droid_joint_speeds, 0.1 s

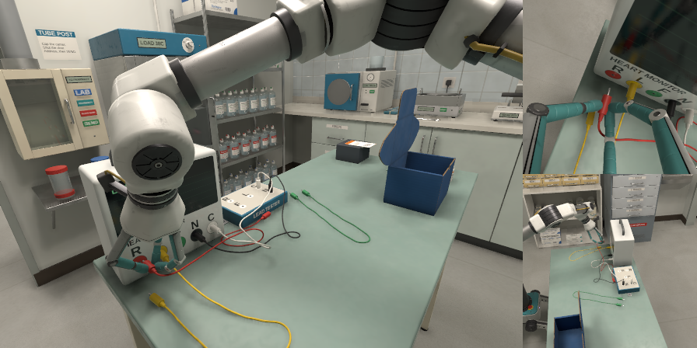R joints 132 0 -127 76 -78 59 -11, 702 92 71, 48 -8 -87, -15 -99 1, 4, tips 0 -19 197, 4 0 201, -3 1 201. Torso joints 218. Base. Camera 291 231 387, 65 -67 -36, -73 -68 -4

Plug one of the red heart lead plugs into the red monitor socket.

[-0.25, -0.03, 0.01, -0.21, -0.13, -0.02, -0.06, 0.81, 0.000, 0.000, 0.000, 0.000, 0.000, 0.000, 0.000, 0.000, 0.000, 0.011, 0.000, 0.000, 0.00]
